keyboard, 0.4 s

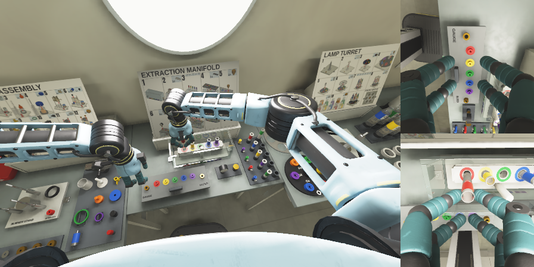R -73 549 340, 1 100 0, 98 -1 19, 12, tips 19 -13 132, 19 15 132, -19 9 130, -19 -9 129. L -209 513 188, 0 100 0, -21 0 98, 31, tips 19 23 131, 19 -23 131, -19 -23 131, -19 23 131. Base. Head -5 55. Camera 717, 0 82 57, 100 0 0

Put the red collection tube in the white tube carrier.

R> a1 f39 x12 L> x1
